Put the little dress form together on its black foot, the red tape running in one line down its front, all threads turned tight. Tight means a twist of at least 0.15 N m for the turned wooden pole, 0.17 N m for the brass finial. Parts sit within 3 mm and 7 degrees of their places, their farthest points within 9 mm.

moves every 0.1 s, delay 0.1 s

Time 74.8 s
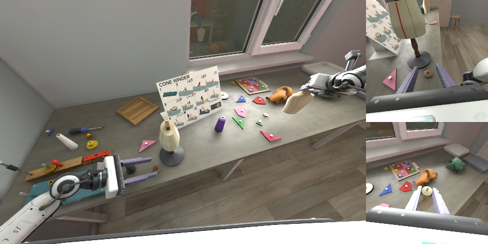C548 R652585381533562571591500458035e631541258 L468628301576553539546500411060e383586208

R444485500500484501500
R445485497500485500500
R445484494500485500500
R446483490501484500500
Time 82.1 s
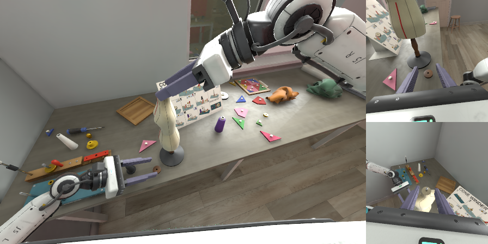C548 R487545322424561523530500595051e605534293 L468628301576553539546500411060e383585208

R538474515499512498540
R544477519499514498540
R546479522499514498540
R546482523499514498540
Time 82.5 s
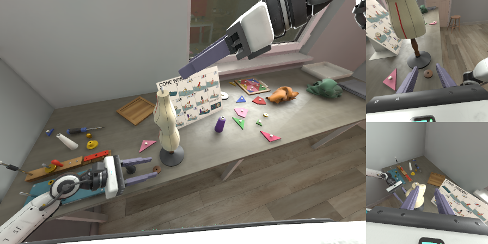C548 R507532330432564537549501587051e614527284 L468628302576553539546500411060e383585209

R545483522499514498540e514489483
R540485519499512498540
R532487515500510498540
R522492511500507498528
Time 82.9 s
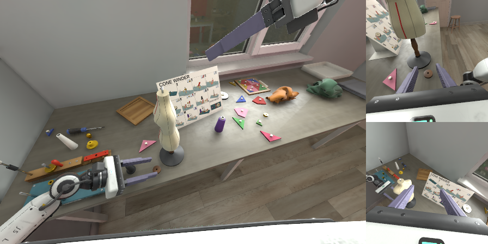C548 R523526338441566547563501578091e619524279 L468628302576553539546500411060e383585209

R513495507
R506498503500501500500
hold
hold
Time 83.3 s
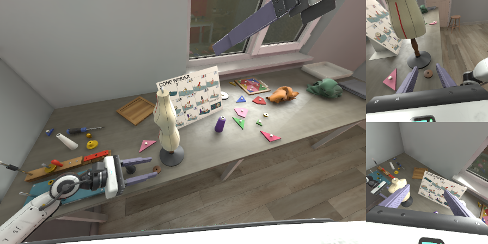C548 R528524340444566549566501575116e620523277 L468628301576553539546500411060e383585208

R499500500
hold
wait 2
L501503501
L502508501
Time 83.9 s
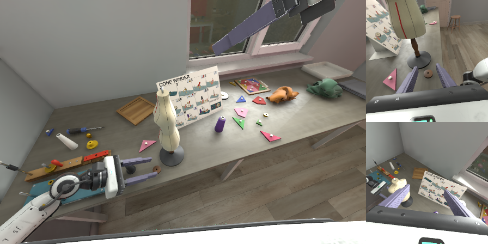C548 R528524340444566549566500575116e620523277 L468628302576553539546500411060e383585208

L504515502
L506519503
L505517503
L504513502
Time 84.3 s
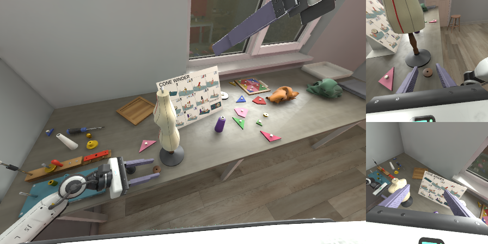C548 R528524340444566549566500575116e620523278 L470635303576552539546500411060e386589209

L502509502
L501505501500500501500
hold
hold
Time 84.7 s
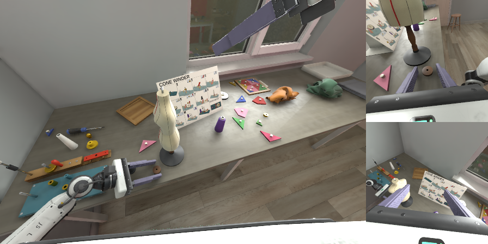C548 R528524340444566549566500575116e620523277 L471638303575553539546500411060e388591210

L500500500
L500500500500500500460
L500500500500500500460
L500500500500500500460
L500500500500500500460
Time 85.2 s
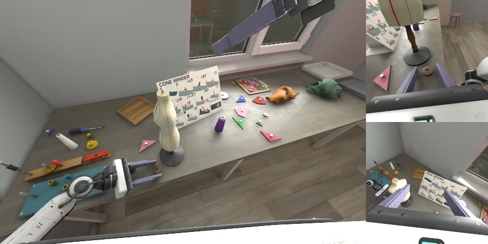C548 R528524340444566549566500575116e620523278 L471638303575553539546500411050e388591210

L500500500500500500490
L500500500500500500490
L500500500500500500490
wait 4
L500495500
L500489500
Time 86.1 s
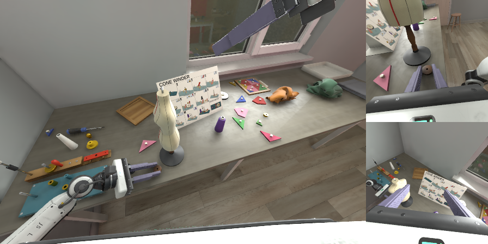C548 R528524340444566549566500575116e620523277 L471638303575553539546500411033e388591210

L500479501
L500469503e493494504
L499459505500502500500e491493510
L499452507500503499500
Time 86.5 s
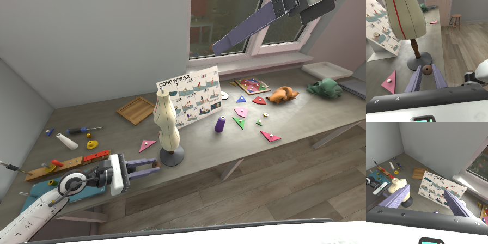C548 R528524340444566549566500575116e620523278 L470624304575553538545500411033e384588212

L498450509500503499500
L498449511500504500500
L499449511500504500500
L498449512500504500500
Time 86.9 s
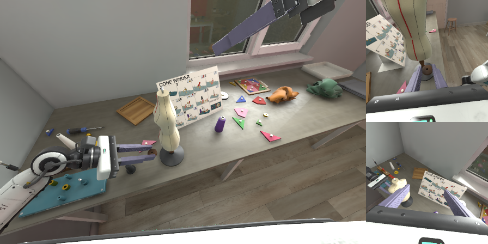C548 R528524340444566549566500575116e620523277 L470602309577553534540500409033e379583224

L498449512500504499500
L499449512500503499500
L499449511500503500500
L498449511501504500500
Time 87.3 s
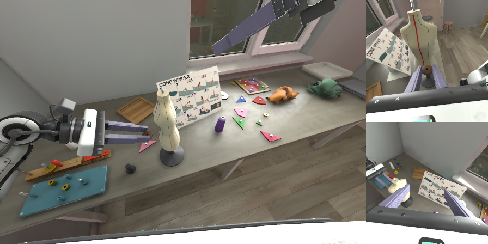C548 R528524340444566549566500575116e620523277 L469582313579553530536500407033e377579235

L497449512501504499500
L498449512500503499500
L499449512500503500500
L499448512500504500500
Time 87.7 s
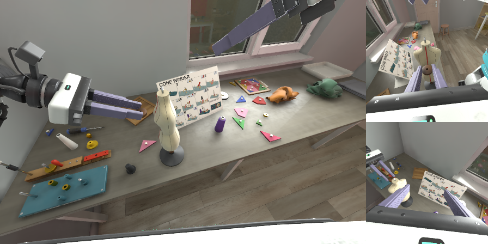C548 R528524340444566549566500575116e620523277 L468556319581554525530500405033e378569257

L501448512500504499500
L507451510501503500500e516476538
L522460506501503500500
L536473503501503500500
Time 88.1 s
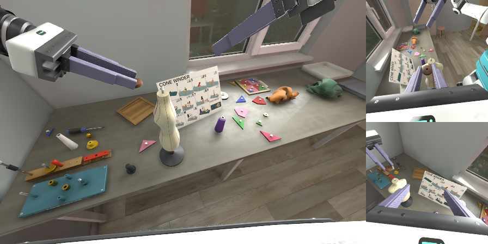C548 R528524340444566549566500575116e620523278 L472535323582554520524500403033e385558274

L540493500501502499500
L536509497500501499500
L522515497500501499500
L508513498
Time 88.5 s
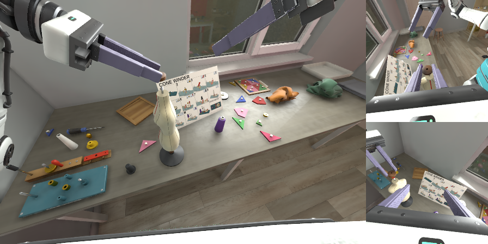C548 R528524340444566549566500575116e620523277 L486536322582553519522500402033e391557280

L501509499
L499504500
hold
L500501500
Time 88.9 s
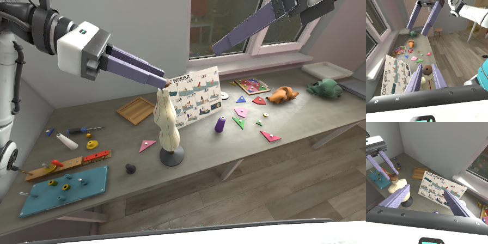C548 R528524340444566549566500575116e620523277 L487539322583553519522500402033e392560279

hold
L500501500
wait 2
L498502500
L496504499
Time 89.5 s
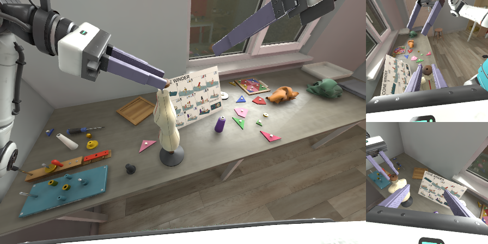C548 R528524340444566549566500575116e620523277 L487539322583553519522500402033e392560279

L497505499
L499504500
L500504501
L500504500
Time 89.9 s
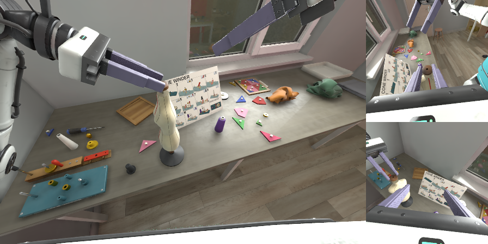C548 R528524340444566549566500575116e620523277 L486541322583553518522500402033e391561278

hold
hold
hold
L500502501
L500504500
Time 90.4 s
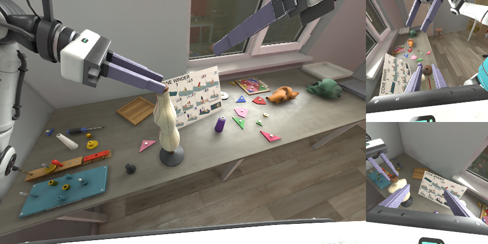C548 R528524340444566549566500575116e620523277 L486542322583553519522500402033e390562277

L500507500
L500508500
L500507500
L500505500
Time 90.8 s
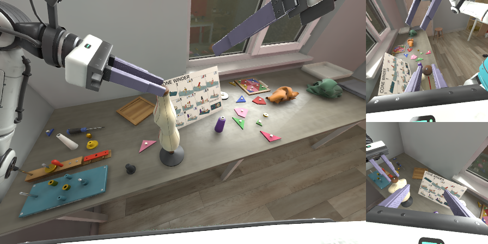C548 R528524340444566549566500575116e620523277 L486545322583553519522500402033e390563276

hold
hold
L500501500500500501516
hold
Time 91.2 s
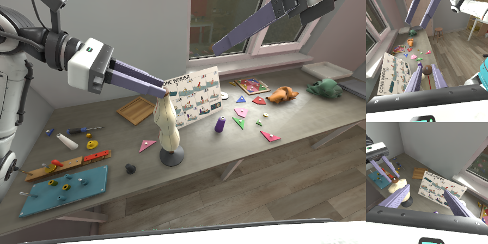C548 R528524340444566549566500575116e620523277 L486546322583553519522500402033e390564275

hold
hold
hold
hold
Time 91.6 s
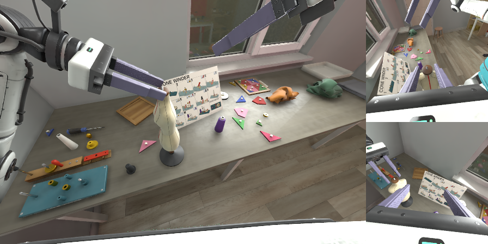C548 R528524340444566549566500575116e620523277 L486546322582553519522500402049e390564276

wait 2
R498505499500498500500 L497493500
R495511498500496500500 L492487499499499500500
R493518496500492500500 L477489502497496501500
R490525494500488500500 L463496506495493503500
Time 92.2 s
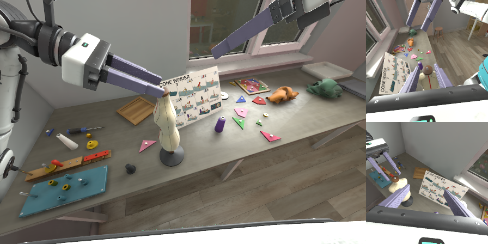C548 R527527340442566548564500577116e620525277 L484543322582554519522500403049e389562276

R487531492500485500500 L458510509493490504500
R485536492500482501500 L458523511491487505500
R485538491500481501500 L459530512490485506500
R486538491500481500500 L460532512490485507500
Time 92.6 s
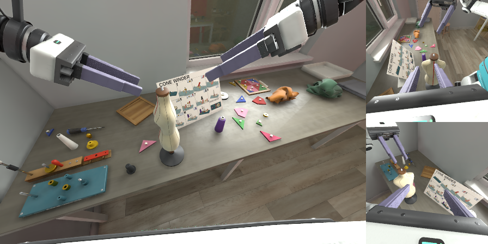C548 R522540337433566534545500589116e621532277 L467547325576560525537492407049e381559268

R485537491500481500500 L461532511490485507500
R485537490500481501500 L461531511490485507500
R486537490500481501500 L460531510490485507500e492499487
R487537491500481500500e489516510 L460530510491485507500
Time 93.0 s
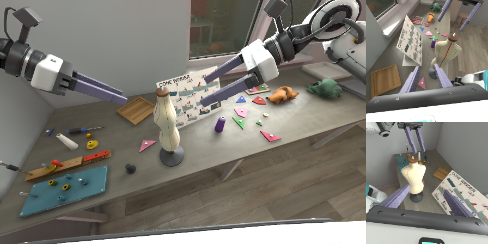C548 R515557333425565513517501599116e619541279 L449561331563572531558483421049e375558260

R486537490500481500500 L460530511490485507500
R485536490501482500500 L460531511490485506500
R483533491501485500500 L461531510490485506500
R483527492500489500500 L460530509490485507500
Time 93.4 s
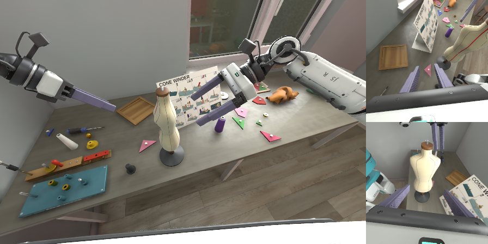C548 R508575328425565489485500599116e610550286 L429576336546583531578478442049e372557255

R485517495500495500500 L460530509491485507500
R489507497500499500500 L461530509491485507500
R494502498 L460530508490485507500
L460529509490485507500
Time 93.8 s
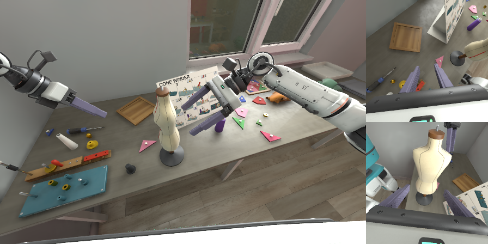C548 R502581326426564483478500598116e607553288 L412590340531591527591480464049e372557256

L461529509491485507500
L461530508491485507500
L461530508490485507500
L461529508490485506500
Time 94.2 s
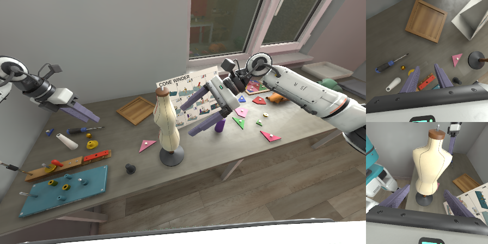C548 R502581326425565483478500598116e607553288 L396602343518597519598485486049e374557259

L461529508491485507500
L461530508491485507500
L464531508492487506500
L469531507494490505500
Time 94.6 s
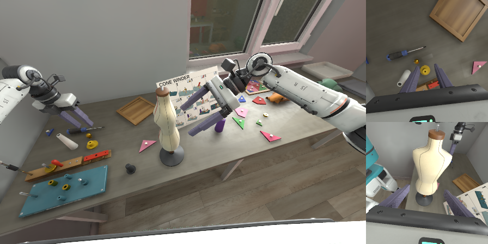C548 R502581326425565483478500598116e607553288 L379615347506600506599494511049e380557268

L481525505496494504500
L492517503499497503500
L498509502
hold
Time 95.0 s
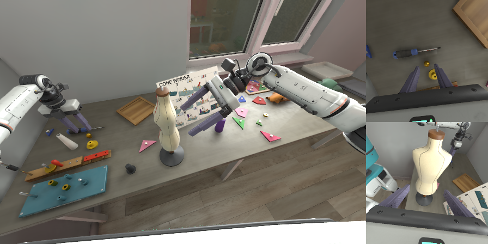C548 R502581326425565483478500598116e607553288 L370626349500600499598500522049e387557276

hold
L500500500
R499500500 L500501500
R496501499 L500504500
R491502498 L501510500
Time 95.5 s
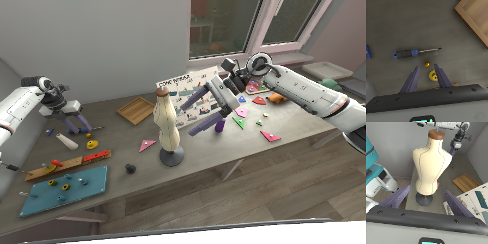C548 R502581326425564483478500598116e607553288 L369627349499600500598501522049e386558275

R484503496 L501519500500500499500
R477505494 L501525500
R470506493 L501523500
R468506492 L500518500
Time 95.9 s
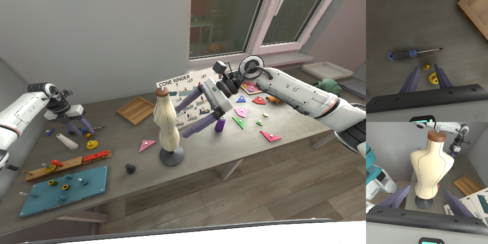C548 R495583324425564483478500598116e603554291 L370634349500600500598500522049e389560276

R474504494 L500512500
R483503496 L500506500
R491502498
R495501499
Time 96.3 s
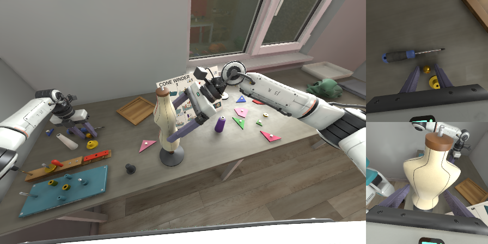C548 R484585321426565483478500598116e597555294 L370640349500600500598500522049e390562277

hold
L499500500
R500500500500499500460 L500500500500500500460
R500500500500499500460 L500500500500500500460
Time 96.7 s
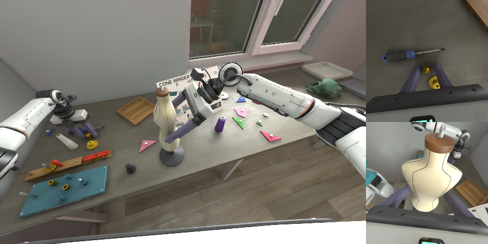C548 R482585321426565483478500598116e596556295 L370640349500600500598500522049e390562277

R500500500500500500460 L500500500499500500460
R500500500500500500460 L500500500500500500461
R501500500500500500460
R500500500500500500490 L500500500500500500500
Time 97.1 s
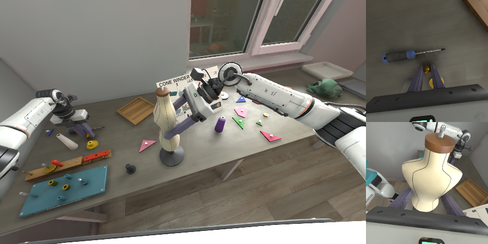C548 R482585321426565483477500597086e596556295 L370640349500600500598500522023e391561277

R500500500500500500490
R500500500500500500490
hold
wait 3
L500492500
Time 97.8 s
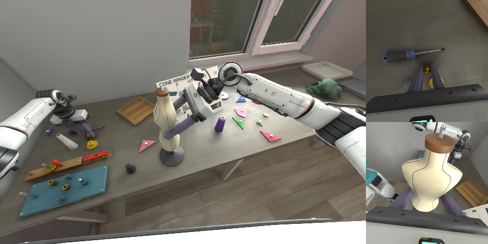C548 R482585321426565483477500597086e596556295 L370640349500600500598500522023e391561277

L501482499
L509470498500498500500
L518461496500496500500
L527460493499494500500e489498489
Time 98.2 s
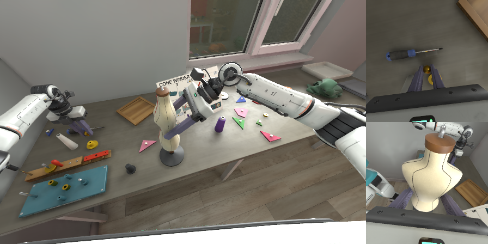C548 R482585321426565483477500597086e596556295 L372633349500600500597500523023e387560275

L534462491499493499500
L538465491499492499500
L540466491499491499500
L541467491499492499500
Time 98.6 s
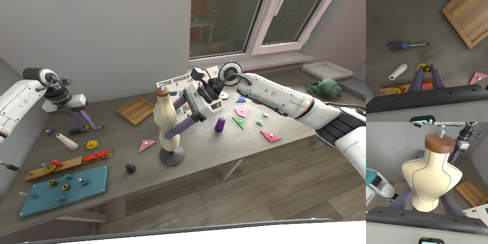C548 R482585321426565483477500597086e596556295 L386615345500600500594500533023e383559271

L541467491500492499500e497486504
L542467491500492499500e495477505
L541466490499492499500e498474508
L541466491499491499500e501473510
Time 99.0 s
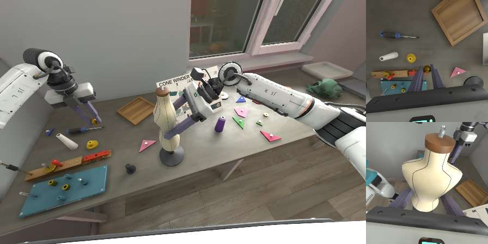C548 R482585321426565483477500597086e596556295 L404601341500600501590500544023e381554272

L541466492499491499500e503471511
L541466491499492499500e506468513
L541466491500492499500e508467513
Re500500500 L541467491500492499500e510466512
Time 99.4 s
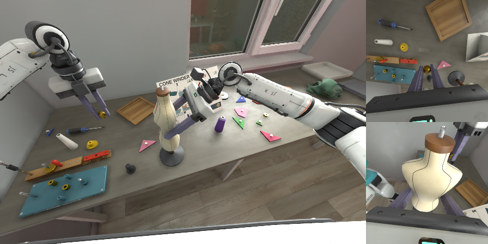C548 R482585321426565483477500597086e596556295 L421586337500600500583500555023e383541276

L541467491499492499500e513464512
L541466492499492499500e516460511
L541466491500492500500e518459509
L540467491500492500500e521458507
